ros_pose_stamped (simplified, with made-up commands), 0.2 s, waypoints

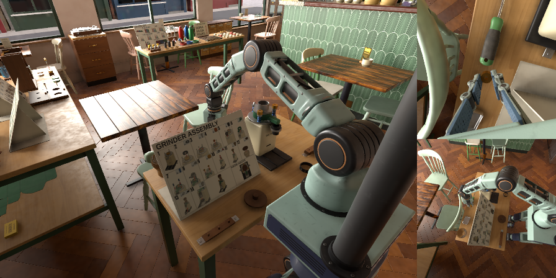R 648 -85 51, 0 0 -100, -86 -51 0, 24. Base. Camera -136 486 734, 68 -46 -57, -58 -82 -3
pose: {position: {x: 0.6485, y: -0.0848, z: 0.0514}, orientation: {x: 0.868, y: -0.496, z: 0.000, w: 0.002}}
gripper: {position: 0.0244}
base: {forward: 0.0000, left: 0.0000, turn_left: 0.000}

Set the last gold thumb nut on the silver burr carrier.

pose: {position: {x: 0.6407, y: -0.1024, z: 0.0957}, orientation: {x: 0.886, y: -0.464, z: -0.003, w: 0.004}}
gripper: {position: 0.0135}
base: {forward: 0.0000, left: 0.0001, turn_left: 0.000}
